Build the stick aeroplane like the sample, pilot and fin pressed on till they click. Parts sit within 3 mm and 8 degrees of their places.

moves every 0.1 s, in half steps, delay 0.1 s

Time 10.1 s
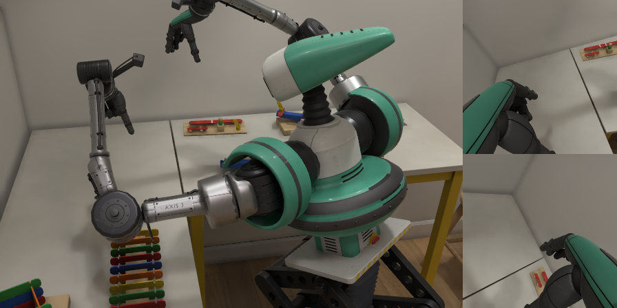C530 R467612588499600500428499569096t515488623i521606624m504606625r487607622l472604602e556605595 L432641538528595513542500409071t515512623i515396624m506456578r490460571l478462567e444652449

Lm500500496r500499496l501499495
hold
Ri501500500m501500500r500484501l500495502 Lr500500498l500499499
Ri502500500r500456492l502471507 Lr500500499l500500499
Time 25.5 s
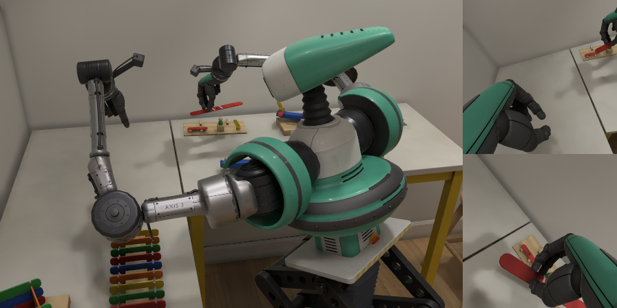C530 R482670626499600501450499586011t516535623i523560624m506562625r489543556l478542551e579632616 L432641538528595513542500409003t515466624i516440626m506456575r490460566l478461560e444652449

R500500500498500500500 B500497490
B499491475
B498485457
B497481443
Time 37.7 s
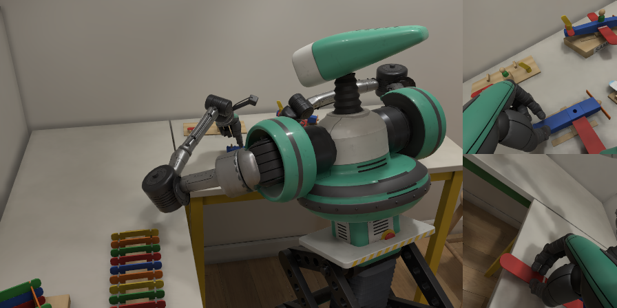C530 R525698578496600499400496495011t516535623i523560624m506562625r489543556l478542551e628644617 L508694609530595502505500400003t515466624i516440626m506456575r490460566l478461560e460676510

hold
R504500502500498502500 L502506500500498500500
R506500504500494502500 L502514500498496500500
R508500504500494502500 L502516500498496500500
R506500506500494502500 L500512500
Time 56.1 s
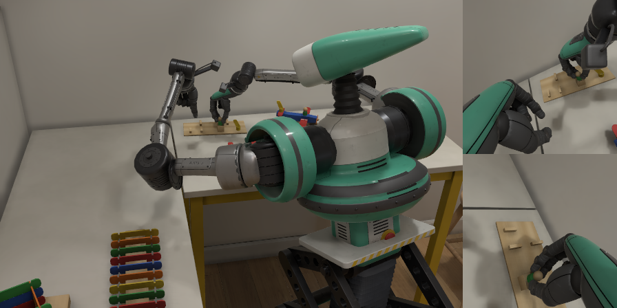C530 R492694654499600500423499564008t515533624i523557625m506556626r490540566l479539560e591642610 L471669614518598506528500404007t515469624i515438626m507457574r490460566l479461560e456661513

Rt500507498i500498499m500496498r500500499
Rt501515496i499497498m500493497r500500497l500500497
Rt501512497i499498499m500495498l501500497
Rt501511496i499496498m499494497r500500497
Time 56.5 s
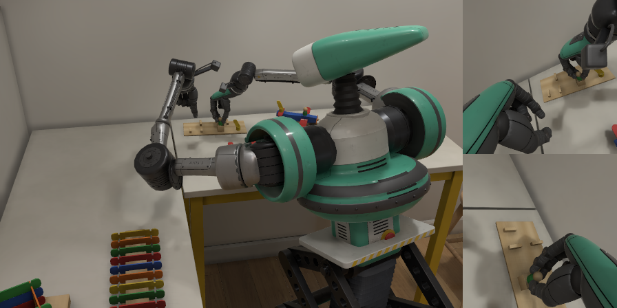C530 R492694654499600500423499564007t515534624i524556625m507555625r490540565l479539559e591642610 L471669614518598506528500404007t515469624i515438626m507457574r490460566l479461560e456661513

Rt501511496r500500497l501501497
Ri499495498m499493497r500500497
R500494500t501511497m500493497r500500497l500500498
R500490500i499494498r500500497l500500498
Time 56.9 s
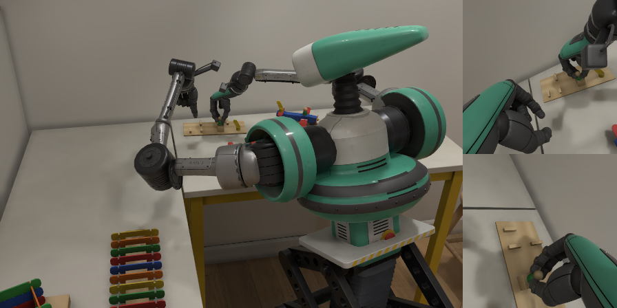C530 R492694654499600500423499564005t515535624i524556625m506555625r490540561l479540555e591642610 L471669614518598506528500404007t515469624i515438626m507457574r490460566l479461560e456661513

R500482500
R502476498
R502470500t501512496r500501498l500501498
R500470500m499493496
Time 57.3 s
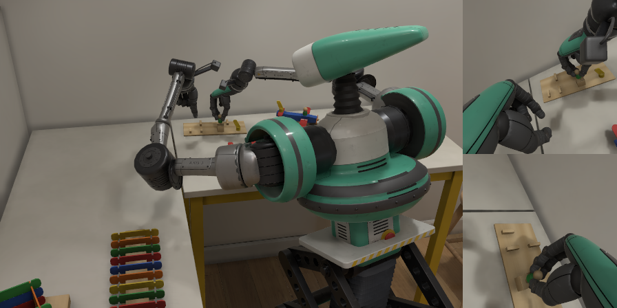C530 R492691654499600500423499564005t516535624i524556625m506554626r490540559l479540553e592641610 L471669614518598506528500404007t515469624i515438626m507457574r490460566l479461560e456661513

R500480500
Rr499502499l500501499
hold
hold
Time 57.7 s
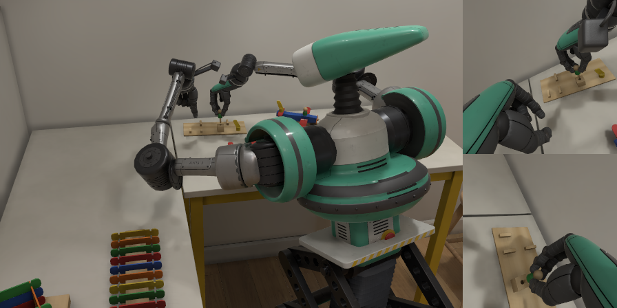C530 R492687654499600500423499564005t516536624i524556625m506554625r490542556l478541551e592639610 L471669614518598506528500404007t515469624i515438626m507457574r490460566l479461560e456661513

R516472478502500500500
R533450455504500500500e556454515
R551456433506502502500t501513496i498493497r500501499e576454520
R560484421t501515495i498492497m500493496 L508498502
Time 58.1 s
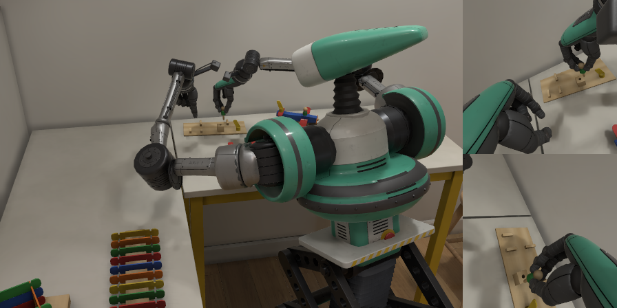C530 R496681648499600502423497564005t516536624i524556625m506554625r490542556l478542551e597635612 L471669614518598506528500404007t515469624i515438626m507457574r490460566l479461560e456661513

R564500415502500500500 L529508529
R564502413m500492496 L553518557
R566502413502500500500i498491497 L567524573
R566502413 L568522575
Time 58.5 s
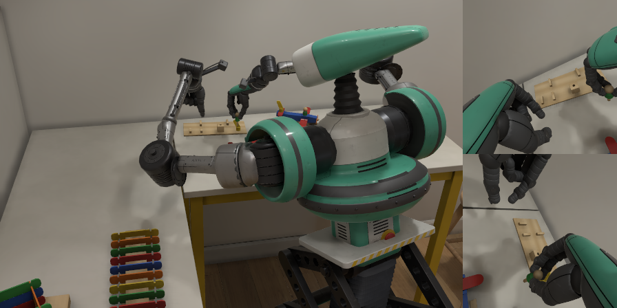C530 R509680631497600505424495565004t516536624i524556625m506554625r490543556l478542550e613630615 L478672622519598505528500404007t515469624i515438626m507457574r490460566l479461560e458662518

R564502413502500500500 L569520573500500502500
R560506417502500500500 L569520573
R549526435502500500500e530498499 L569522573e547492567
R533542455502500500500 L567522573
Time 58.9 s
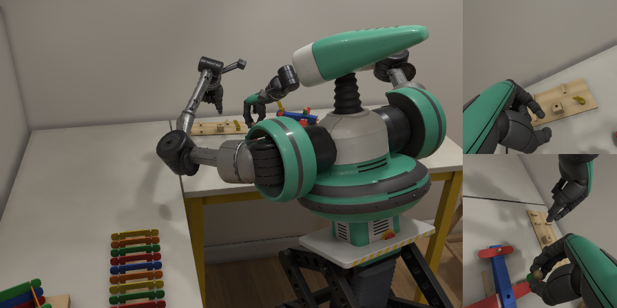C530 R521681614496600507424492565004t516536624i524556625m506554625r490543556l478542550e624628615 L493676637518598504528499404007t515469624i515438626m507457574r490460566l479461560e467663534

R516534476 L565528571
L561536565
L543548547
L524552524
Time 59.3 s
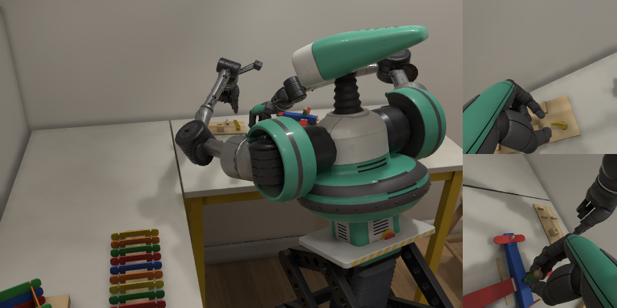C530 R524687610496600508424492565004t516536624i524556625m506554625r490543556l478542550e626629615 L506683651518598504528499404007t515469624i515438626m507457574r490460566l479461560e478662546

L508538508500498500500
hold
hold
hold
hold
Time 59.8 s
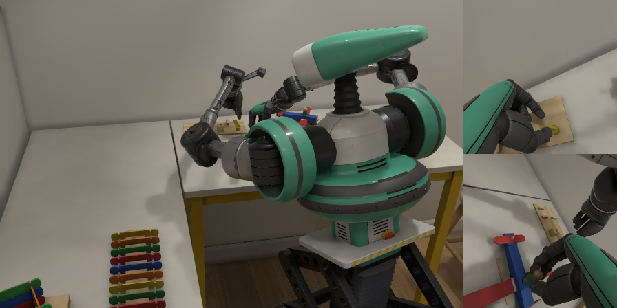C530 R524687610496600508424492565004t516536624i524556625m506554625r490543556l478542550e626629615 L508689653518598504529499404007t515469624i515438626m507457574r490460566l479461560e481664548

hold
L498500500
hold
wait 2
Rt500514495 L500516498500506502500
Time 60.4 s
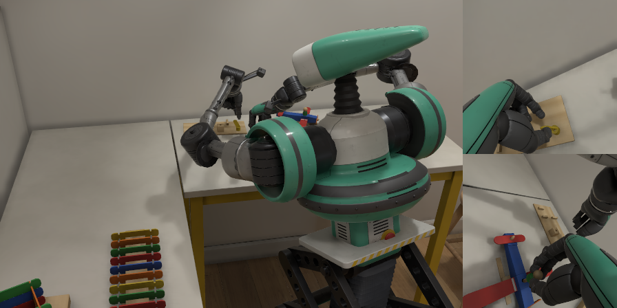C530 R524687610496600508424492565004t516536624i524556625m506554625r490543556l478542550e626629615 L507689653518598504529499404007t515469624i515438626m507457574r490460566l479461560e481664548

L500532498500510502500
L500540498
L500534500
L502524500
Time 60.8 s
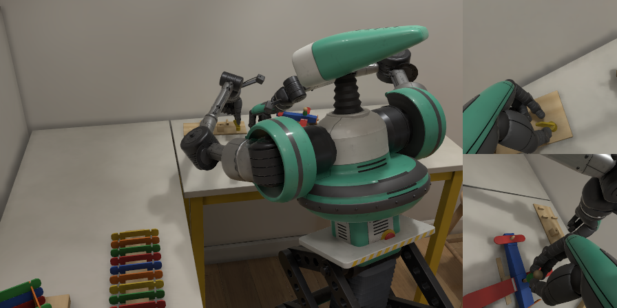C530 R524687610496600508424492565004t516536624i524556625m506554625r490543556l478542550e626629615 L507695653517598503524499403007t515469624i515438626m507457574r490460566l479461560e481666547

L502516498
L500508498
hold
hold
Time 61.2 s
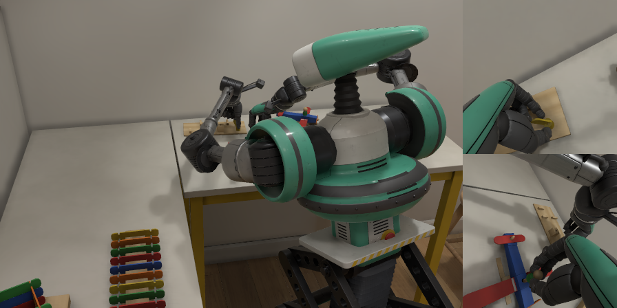C530 R524687610496600508424492565004t516536624i524556625m506554625r490543556l478542550e626629615 L507699653517598503524499403007t515469624i515438626m507457574r490460566l479461560e482668547

Lt500497500i500504500
Lt500495500i501506500
Lt500495500i501506500
Lt500495500i501506500
Lt500495500i501506500
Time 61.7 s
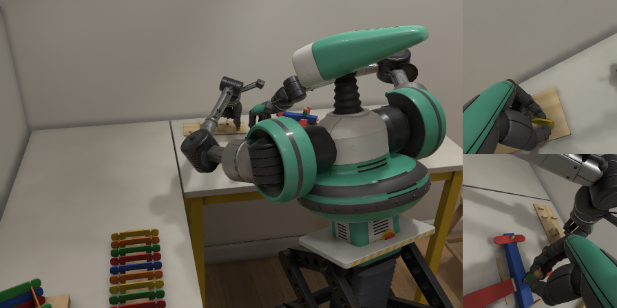C530 R524687610496600508424492565004t516536624i524556625m506554625r490543556l478542550e626629615 L507699653517598503524499403000t515465624i516443626m507457574r490460566l479461560e481668546

Lt500495500i501505499
Lt500498500i500503499
Lt501490496i502512495m500500499r500499498l500500499
Lt502479491i504522490m500500497r500500497l500500497
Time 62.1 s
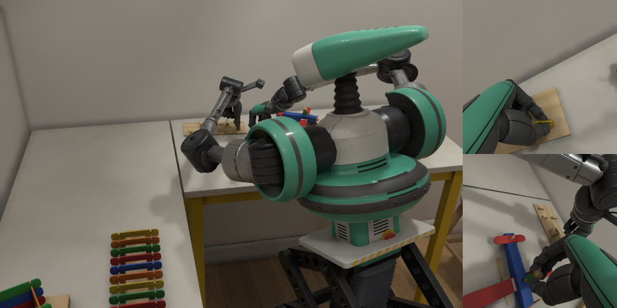C530 R524687610496600508424492565004t516536624i524556625m506554625r490543556l478542550e626629615 L507699653517598503524499403000t515461625i517446626m507457574r490460566l479461560e481668546

Lt503472486i505529485r500500497
L502498500i505527486m500500497r500500497l501500497
L500492500t504474487m500500497r500500497
L500486500t504475488i505528486m500500497r500500497l501499498
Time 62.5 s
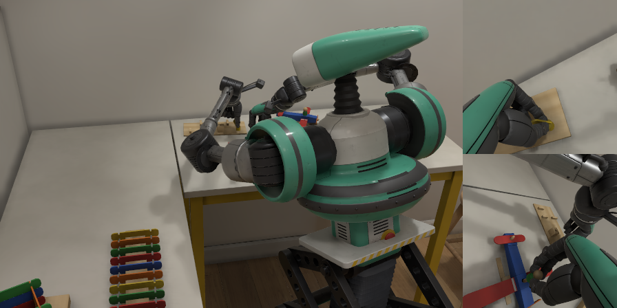C530 R524687610496600508424492565004t516536624i524556625m506554625r490543556l478542550e626629615 L507699653517598503524499403000t514459624i517448626m507456571r490460563l479461557e482668547

L500474500i505528485m500500497r500500497l500500498e494484502
L500468500
L500476500m500500497r500499497l500500498
hold
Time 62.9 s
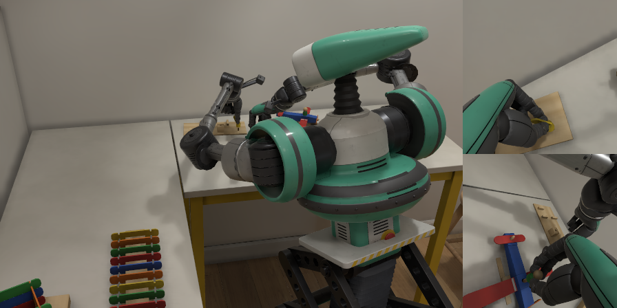C530 R524687610496600508424492565004t516536624i524556625m506554625r490543556l478542550e626629615 L507694653517598504524499403000t514459624i517448626m507456568r491460559l479461554e481666547

Lt505474488m500500497l500499498
Li505527486r499499499
L500492498
L500458496502498502500m500499499r499499499l500499499
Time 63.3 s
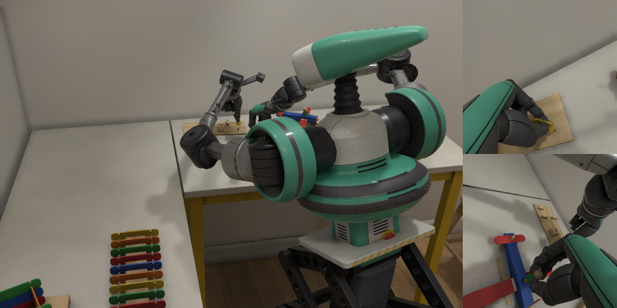C530 R524687610496600508424492565004t516536624i524556625m506554625r490543556l478542550e626629615 L507693653517598503524499403000t514459624i517448626m507456564r490459557l479460552e481665547

L498422490
L497420462504496502500
Rt499513495i498490496 L493444430504494502500m500499499r500498499l500499500
L488474406504492502500
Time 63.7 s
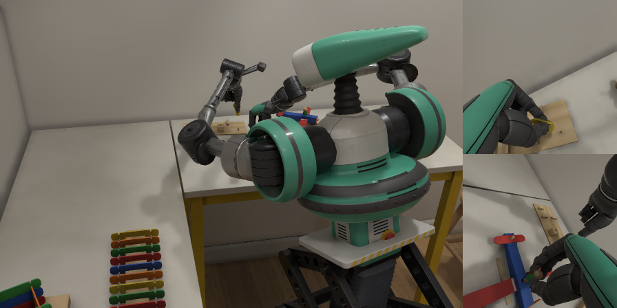C530 R524687610496600508424492565004t516536624i524556625m506554625r490543556l478542550e626629615 L507681650516599506526501403000t514459624i517448626m507455563r490458556l478459551e478662547

L486492396502494502500e439516427
L486500394502494502500
Rt501514495 L488502394502494502500
L488504394502494500500
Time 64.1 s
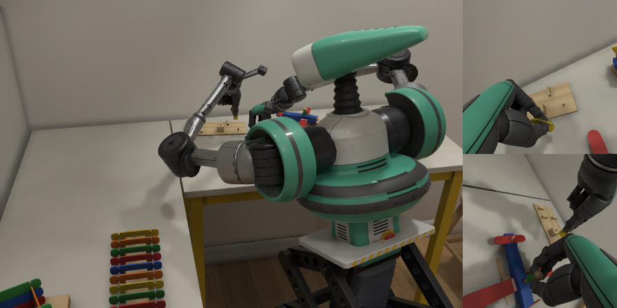C530 R524687610496600508424492565004t514535623i524555625m506554625r490543556l478542550e626629615 L504677630513599510531506405000t514459624i517448626m507455562r490457556l478458551e466665532

L488510398500494500500
L492530418500494502500
L495544446502494502500
L499536474
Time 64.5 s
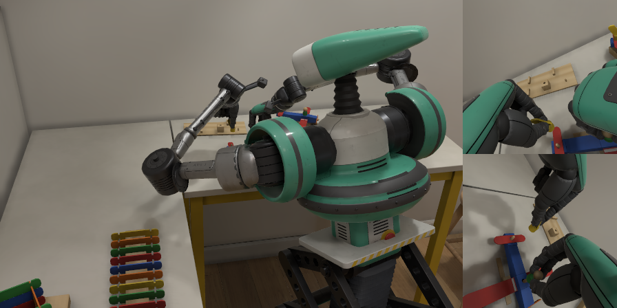C530 R524687610496600508424492565004t514536623i524555625m506554625r490543556l478542550e626629615 L501680611511598514536509407000t514459624i517448626m507455562r490457556l478458551e459668516

Lt506474488
hold
Rt502514495
hold
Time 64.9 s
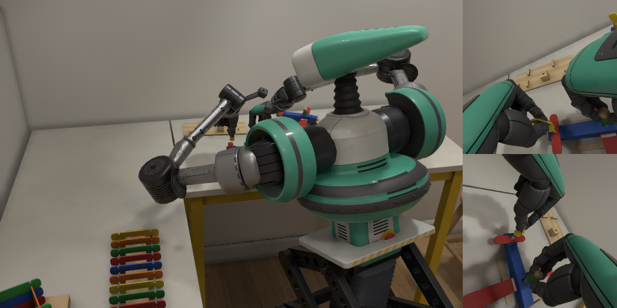C530 R524687610496600508424492565004t514536623i524555625m506554625r490543556l478542550e626629615 L501684607511598514537510408000t515459624i517448626m507455562r490457556l478458551e458670512

R498504500504500500500
R498506502506498498500
R498510502506498498500
R500510502
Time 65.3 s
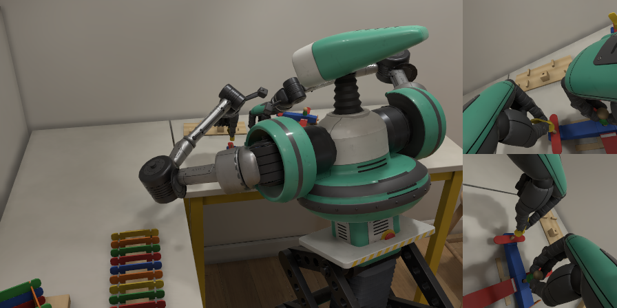C530 R524687610497599510424491564004t515536623i524555625m506554625r490543556l478542550e626629615 L501684607511598514537509408000t515459624i517448626m507455562r490457556l478458551e458670512

R500512500
R500510500
R500512500
R500510500
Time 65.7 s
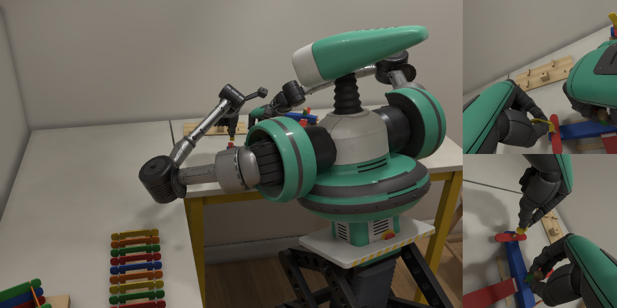C530 R524690610497599512424490564004t515536623i524555625m506554625r490543556l478542550e625630615 L501684607511598514537509408000t515459624i517448626m507455562r490457556l478458551e458670512

R500510498
R500510498
R502512500
R502510500
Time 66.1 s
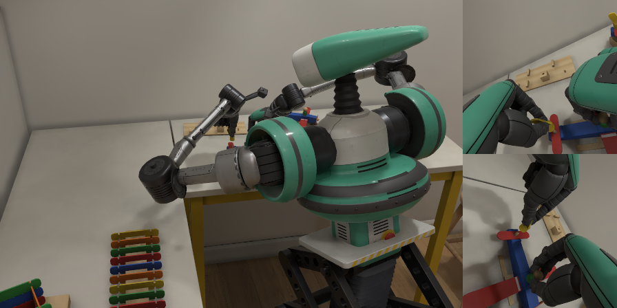C530 R523692610497599512423490564004t515536623i524555625m506554625r490543556l478542550e625631616 L501684607511598514537509408000t515459624i517448626m507455562r490457556l478458551e458670512

R500506500
hold
Rt503514496 L500500498
hold
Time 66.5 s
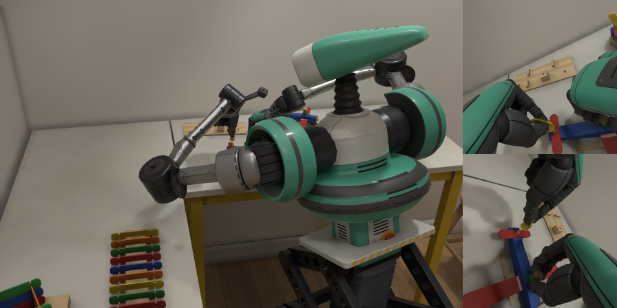C530 R523693610497599512424490564004t515535623i524555625m506554625r490543556l478542550e624632616 L501684607511598514537509408000t515459624i517448626m507455562r490457556l478458551e458670512

Lt507474488
R502506500
R502510500
R502514500
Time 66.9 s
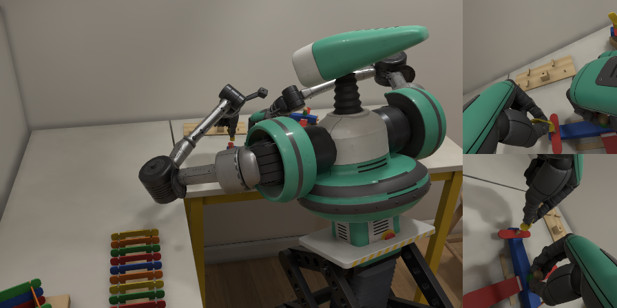C530 R523693610497599512423490564004t515535624i524555625m506554625r490543556l478542550e624632616 L501684607511598514537509408000t515459624i517448626m507455562r490457556l478458551e458670511

R500518500
R500520500
R502522500
R502524500t501516495i498494498
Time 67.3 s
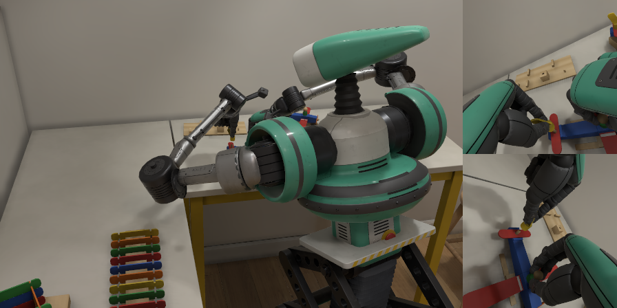C530 R524694610496599512424489564004t515535624i524555625m506553625r490543556l478542550e624633616 L501684607511598514537510408000t515459624i517448626m507455562r490457556l478458551e458670511

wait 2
L498502504500502500500
L496506504500508500500
L494510504502510498500
L494512504502512498500
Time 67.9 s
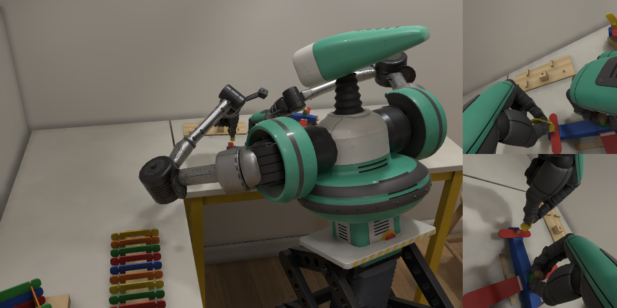C530 R524694610496599512424489564004t515536624i523555625m506554625r490543556l478542550e624633616 L501685607511598514535510407000t515459624i517448626m507455562r490457556l478458551e458670511

L494512502502512498500
L496512502502512498500
L496512504502508498500
L498512504
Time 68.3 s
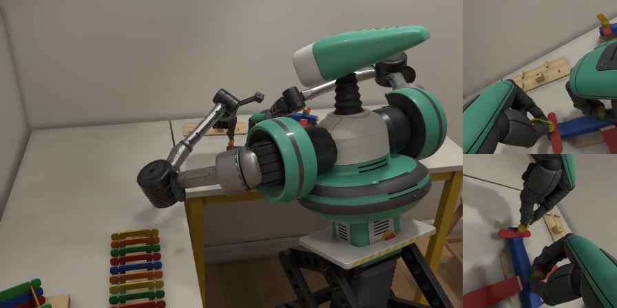C530 R524694610496599512424489564004t515536624i523555625m506554625r490543556l478542550e624633616 L500687607513598515527511404000t515459624i517448626m507455562r490457556l478458551e457671507

L498512502
L498512502
L498514502
L498514502
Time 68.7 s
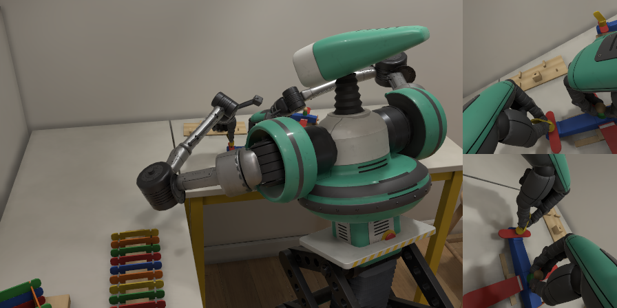C530 R524694610496599512424489564004t515536624i524555625m506554625r490543556l478542550e624633616 L500689607514598515526511404000t515459624i517448626m507455562r490457556l478458551e457671506

L498510502
hold
hold
hold
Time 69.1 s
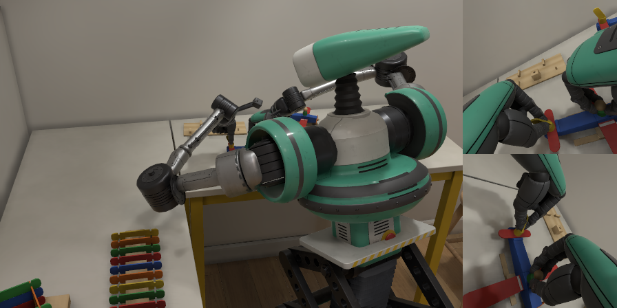C530 R524694610496599512424489564004t515536624i524555625m506554625r490543556l478542550e624633616 L500691607514598515526511404000t515459624i517448626m507455562r490457556l478458551e457672506

hold
L500504504
L498506504
L498506504
hold
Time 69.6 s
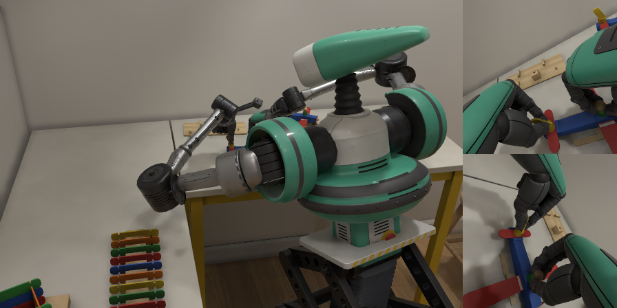C530 R524694610496599512424489564004t515536624i524555625m506554625r490543556l478542550e624633616 L500691608514598515526511404000t515459624i517448626m507455562r490457556l478458551e457672506

hold
L498504504498498500500e498494502
L498506502498494500500
L498508502
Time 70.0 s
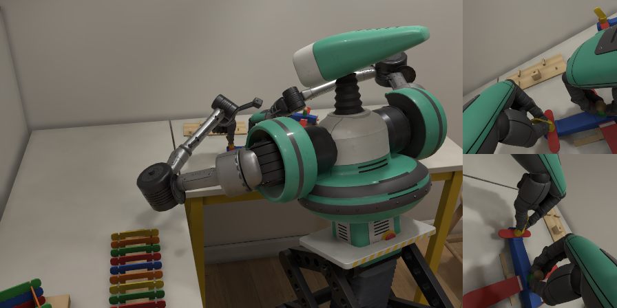C530 R524694610496599512424489564004t515536624i524555625m506554625r490543556l478542550e625633616 L500691608514598515527511404000t515459624i517448626m507455562r490457556l478458551e457672506

L500512502
L500516502
L498520502
R500524500 L498524502
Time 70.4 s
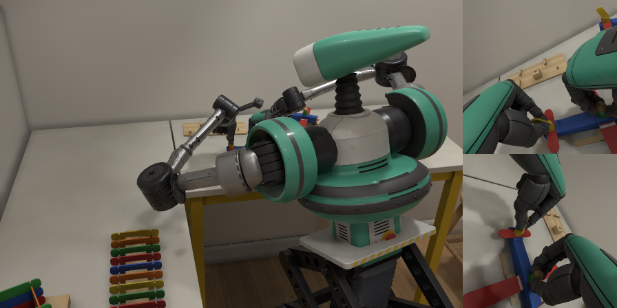C530 R524694610496599513424489564004t515536624i524556625m506554625r490543556l478542550e624633616 L500691608513598516528512405000t515459624i517448626m507455562r490457556l478458551e457671506

L498526504
Lt503474487i506528485
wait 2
L498524504
R500522500 L498522504
R500510502 L498512504
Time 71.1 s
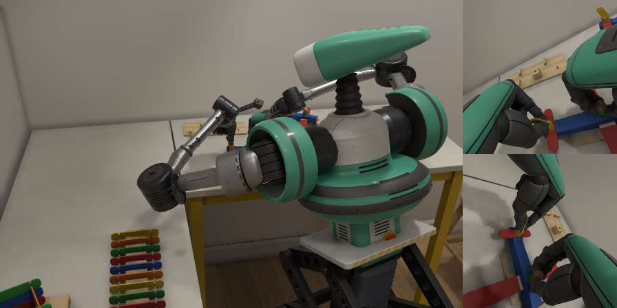C530 R524694610496599513424489564004t515536624i524556625m506554625r490543556l478542550e624633616 L500692608513598516528512405000t515459623i517448626m507455562r490457556l478458551e457672506

R500500502t501511496i499495498m500494497 L498502504t502481492i504522490
R500498502t500504499i500498499m500498499 L498500504t501493498i501508498
Rt500499500i499500500m500501500 L500500502t501500500i500499500
Rt500499500i500501500 Lt500501500i499498500
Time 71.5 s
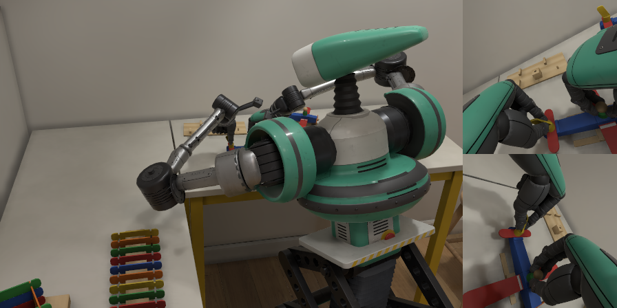C530 R524693610497599512423490564005t515536624i524557625m506555625r490543556l478542550e625632616 L500691608514598515528510405000t514461624i516448626m507455562r490457556l478458551e457672507

R500500500t500498500i500501500m500502500 Li500498500
Rt500498500i500502500m500502500 Lt501501499i500497500
Rt500494500i500506500m500508500r500499501l500499501 Lt501504499i499490500m500501502r500501501l500501501
Rt500492500i500508500m500510500r500499502l501497503 Lt501507500i498485500m500501505r500501502l500500503
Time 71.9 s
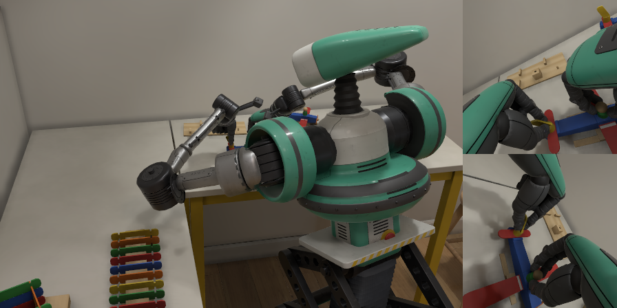C530 R524693611497599512424490564011t515533624i524559625m506558625r490543556l478542550e625632616 L500691608513598515528511405000t514464624i517447626m507455563r490457556l478458551e457671507

Rt500495500i500506500r500500505l500499504 Li499491498m500501506r500502506l500501504
Rm500503500r500499504l500499503 Lt500502501i500497499m500501507r500501504l501502506
R500500500r500499507l501499506 L500498500i500502500r500502506
R500488500l501499504 L500488500m500501504r500501505l500500502
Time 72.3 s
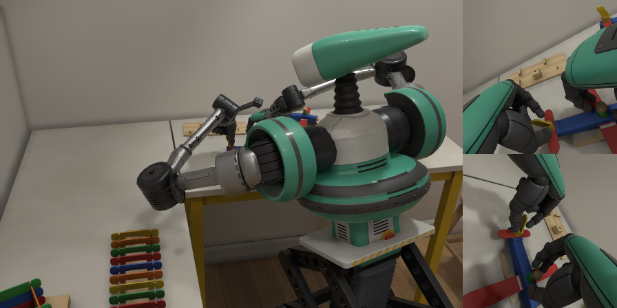C530 R524693610497599512424490564024t515527624i524566625m506566625r490541561l478540555e625632616 L500691608513598515528511405008t515469624i516437625m507457570r490459561l478460557e457671507

R500472500r500499504l501500503 L498472500m499500502r500501503l500500502
R508448502l500500501 L492448500m499500502r500500502
R518430504l500500501 L480432502
R542430511 L456430503l501501501
